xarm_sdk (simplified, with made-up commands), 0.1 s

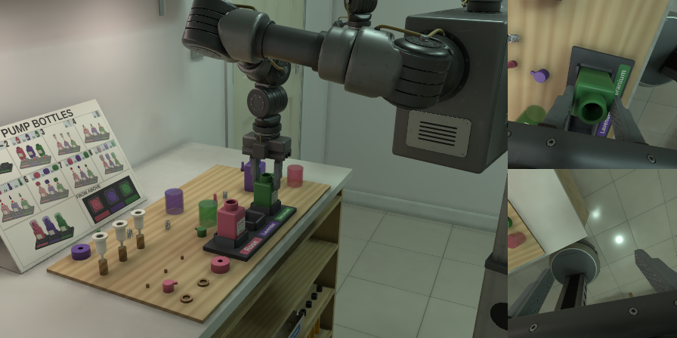R 489 -311 298, 0 0 -100, 0 -100 0, 110. L 456 163 96, 0 0 -100, -98 -22 0, 47. Base. Camera -285 1118 595, 59 -72 -36, -77 -63 0
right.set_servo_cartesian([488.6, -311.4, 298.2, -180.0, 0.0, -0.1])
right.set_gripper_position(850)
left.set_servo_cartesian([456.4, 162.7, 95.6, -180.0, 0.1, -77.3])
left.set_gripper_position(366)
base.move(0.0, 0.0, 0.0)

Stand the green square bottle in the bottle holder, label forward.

right.set_servo_cartesian([488.5, -311.4, 298.3, -180.0, 0.0, -0.1])
left.set_servo_cartesian([456.6, 162.7, 94.5, -180.3, -0.1, -77.2])
left.set_gripper_position(466)
